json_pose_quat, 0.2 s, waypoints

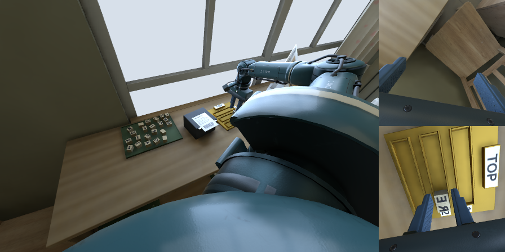R 282 -666 837, 1 1 -100, 96 -28 0, 30. L 549 172 1050, 0 0 -100, 0 100 0, 110. Base. Head -50 45. Camera 82 -62 1292, 46 -54 -71, -76 -65 0
{"right": {"position": [0.282, -0.666, 0.837], "rotation": [0.002, -0.799, -0.602, -0.006], "gripper": 0.030}, "left": {"position": [0.549, 0.172, 1.050], "rotation": [0.000, 0.000, -1.000, 0.000], "gripper": 0.110}, "base": [0.000, 0.000, 0.000], "head": [-0.866, 0.785]}

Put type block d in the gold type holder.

{"right": {"position": [0.304, -0.635, 0.861], "rotation": [0.002, -0.749, -0.662, -0.005]}}
